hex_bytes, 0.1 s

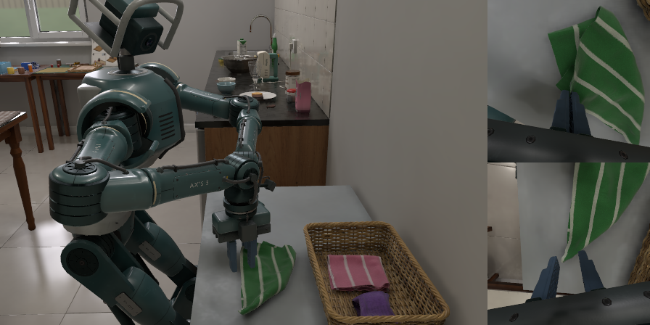R -9 525 780, 1 100 0, 93 -1 36, 30. L 2 580 952, 3 100 -5, 47 -6 -88, 2. Base. Camera 1395, 0 36 93, 100 1 0

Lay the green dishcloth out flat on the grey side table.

82982E7B47E085B81DA3680081E7827EC7F389DFFF800800800
